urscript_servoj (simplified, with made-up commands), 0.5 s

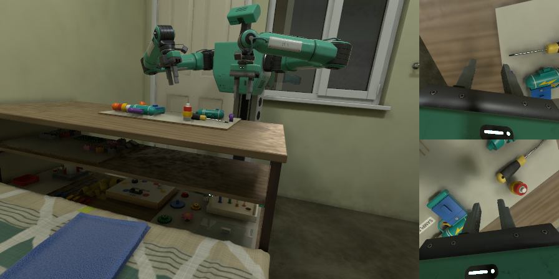R joints 77 27 -65 90 88 -97 -109, 623 -73 929, -5 26 -97, 19 95 24, 30. L joints 88 49 -86 104 90 -93 49, 582 250 894, 0 0 -100, -10 -99 0, 46. Torso joints 531. Camera 1447 623 921, -84 -49 -23, -52 85 8
right: servoj([1.3460, 0.4734, -1.1336, 1.5681, 1.5373, -1.6978, -1.9026])
right: rq_move(184)
left: servoj([1.5425, 0.8552, -1.4991, 1.8071, 1.5657, -1.6241, 0.8475])
left: rq_move(149)
set_torso([0.531])

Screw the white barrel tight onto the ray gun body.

right: servoj([1.4188, 0.1403, -1.3171, 1.2522, 1.3717, -1.7238, -2.4815])
left: servoj([1.5357, 0.8735, -1.5001, 1.8183, 1.5615, -1.6229, 0.8398])
